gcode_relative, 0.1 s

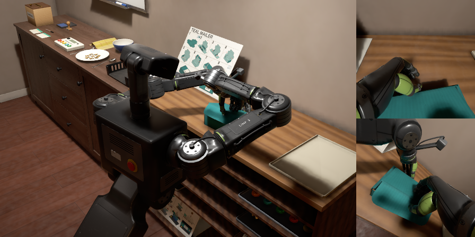R 489 -26 117, 9 1 -100, 99 -8 9, 34, tips 15 21 125, 21 72 125, 4 69 125, -12 72 121, -27 74 109. L 642 -25 47, -17 -59 -79, -96 -7 26, 20, tips 15 -29 124, 21 -63 126, 4 -64 126, -13 -65 122, -27 -67 109. Base. Camera -675 -811 878, 64 59 -50, 67 -74 -1

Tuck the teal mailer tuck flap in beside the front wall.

T1 G91 G1 X-0.4 Y-0.1 Z1.9 A-0.8 B-2.8 C0.5 S43.2
T1 M100 (middle) 0.0 1.1 -0.2
T2 G91 G1 X0.0 Y0.0 Z0.0 A0.0 B0.0 C0.0 S20.1
